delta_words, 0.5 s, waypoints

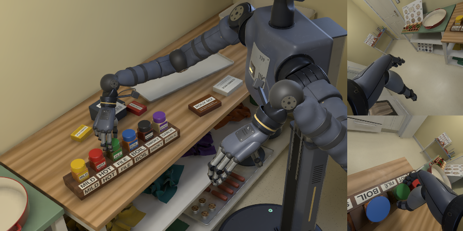R -305 1120 1312, 0 100 1, -24 1 -97, 57, tips 15 10 124, 23 82 125, 6 83 125, -10 40 65, -21 40 59. L 98 774 786, 0 100 0, 96 0 27, 96, tips 15 12 123, 21 -106 124, 4 -106 125, -13 -107 122, -28 -104 102. Base. Camera 1238, -4 61 79, 100 6 0

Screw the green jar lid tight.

R right 1 up 2 near 1 ccw 35t500500500i500501500m500500500r500500500l500500500 L right 0 B500500500
